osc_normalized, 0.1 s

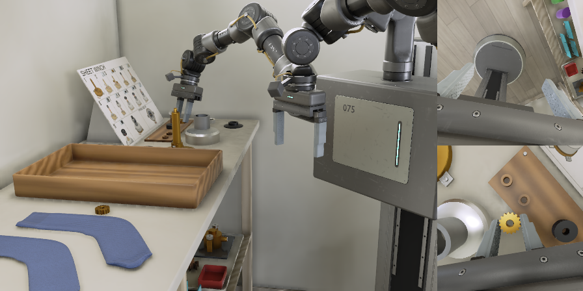R 142 -822 66, 33 8 -94, 25 -97 0, 32. L 313 -43 169, 0 0 -100, 0 -100 0, 110. Base. Camera 1045 721 468, -55 -79 -27, -82 57 -2

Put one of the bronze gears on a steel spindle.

[0.112, 0.101, 0.001, -0.003, 0.001, 0.033, 1.00, 0.000, 0.000, 0.000, 0.000, 0.000, 0.000, -1.00, 0.000, 0.000, 0.000]
